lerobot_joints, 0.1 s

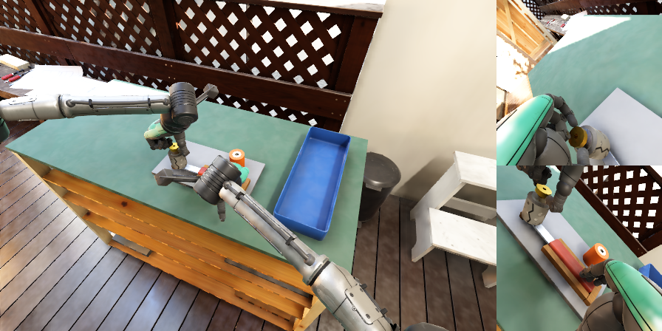R joints 69 4 -85 82 32 -64 54, 493 166 47, 1 1 -100, 87 49 1, 96, tips 15 -12 123, 21 106 124, 4 106 125, -13 107 122, -28 104 102. L joints 78 54 -84 93 49 -105 128, 516 359 83, 0 0 -100, -1 -100 0, 19, tips 17 -23 106, 17 -71 107, 7 -43 73, -10 -40 63, -21 -39 57. Torso joints 240. Base. Camera 235 -81 541, 56 38 -74, 56 -83 -1
{"right_j1.pos": 69.3, "right_j2.pos": 4.3, "right_j3.pos": -84.7, "right_j4.pos": 81.9, "right_j5.pos": 32.4, "right_j6.pos": -64.2, "right_j7.pos": 54.4, "right_grip.pos": 100, "right_thumb_x.pos": 15.0, "right_thumb_y.pos": -12.1, "right_thumb_z.pos": 123.1, "right_index_x.pos": 21.1, "right_index_y.pos": 105.7, "right_index_z.pos": 124.2, "right_middle_x.pos": 4.3, "right_middle_y.pos": 106.5, "right_middle_z.pos": 124.9, "right_ring_x.pos": -12.5, "right_ring_y.pos": 106.7, "right_ring_z.pos": 121.6, "right_little_x.pos": -28.1, "right_little_y.pos": 104.4, "right_little_z.pos": 102.2, "left_j1.pos": 78.4, "left_j2.pos": 53.8, "left_j3.pos": -84.4, "left_j4.pos": 93.2, "left_j5.pos": 49.5, "left_j6.pos": -104.6, "left_j7.pos": 128.0, "left_grip.pos": 20, "left_thumb_x.pos": 16.9, "left_thumb_y.pos": -22.8, "left_thumb_z.pos": 106.2, "left_index_x.pos": 16.7, "left_index_y.pos": -71.2, "left_index_z.pos": 107.4, "left_middle_x.pos": 6.6, "left_middle_y.pos": -43.2, "left_middle_z.pos": 72.5, "left_ring_x.pos": -9.9, "left_ring_y.pos": -40.0, "left_ring_z.pos": 63.2, "left_little_x.pos": -21.3, "left_little_y.pos": -39.2, "left_little_z.pos": 57.1, "t1.pos": 239.6, "forward.pos": 0.0, "left.pos": 0.0, "turn_left.pos": 0.0}

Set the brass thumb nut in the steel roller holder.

{"right_j1.pos": 69.4, "right_j2.pos": 4.1, "right_j3.pos": -84.7, "right_j4.pos": 81.4, "right_j5.pos": 33.0, "right_j6.pos": -64.4, "right_j7.pos": 54.0, "right_grip.pos": 100, "right_thumb_x.pos": 14.9, "right_thumb_y.pos": -12.0, "right_thumb_z.pos": 123.1, "right_index_x.pos": 21.1, "right_index_y.pos": 105.6, "right_index_z.pos": 124.2, "right_middle_x.pos": 3.3, "right_middle_y.pos": 103.4, "right_middle_z.pos": 126.9, "right_ring_x.pos": -12.6, "right_ring_y.pos": 106.7, "right_ring_z.pos": 121.6, "right_little_x.pos": -28.2, "right_little_y.pos": 104.3, "right_little_z.pos": 102.2, "left_j1.pos": 80.1, "left_j2.pos": 63.1, "left_j3.pos": -88.7, "left_j4.pos": 104.4, "left_j5.pos": 43.2, "left_j6.pos": -89.6, "left_j7.pos": 108.9, "left_grip.pos": 20, "left_thumb_x.pos": 16.3, "left_thumb_y.pos": -22.7, "left_thumb_z.pos": 106.1, "left_index_x.pos": 16.3, "left_index_y.pos": -71.2, "left_index_z.pos": 107.3, "left_middle_x.pos": 6.6, "left_middle_y.pos": -43.6, "left_middle_z.pos": 74.1, "left_ring_x.pos": -9.9, "left_ring_y.pos": -40.0, "left_ring_z.pos": 64.4, "left_little_x.pos": -20.8, "left_little_y.pos": -38.8, "left_little_z.pos": 59.3, "t1.pos": 239.1, "forward.pos": 0.1, "left.pos": 0.0, "turn_left.pos": 0.0}
